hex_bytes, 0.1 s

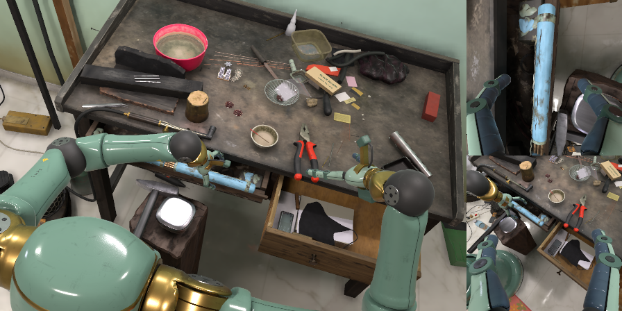R 257 605 437, -32 64 70, 91 -1 43, 83, tips 0 -50 96, 0 49 97. L 72 878 583, 46 86 22, -23 36 -90, 62, tips 0 37 96, 0 -36 97. Camera 979, 10 81 58, 99 -13 0

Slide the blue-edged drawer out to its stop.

8008008008008008000008008008008008008007FB80985B8008008005908007AA802800851802
